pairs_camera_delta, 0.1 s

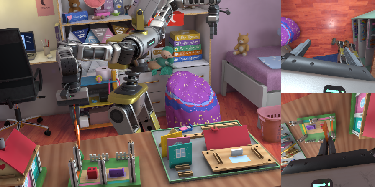R -239 103 1270, 7 95 31, -99 11 -12, 5. L 449 -362 2106, 6 93 36, -37 36 -86, 110. Base. Camera 1608, -6 -93 -36

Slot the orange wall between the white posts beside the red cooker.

R: position x=-23 y=+15 z=+6 rotation rx=-0.1 ry=+5.1 rz=+2.2 grip=-4 | L: position x=+0 y=+0 z=+0 | base forward=+0 left=+0 turn_left=+0.0
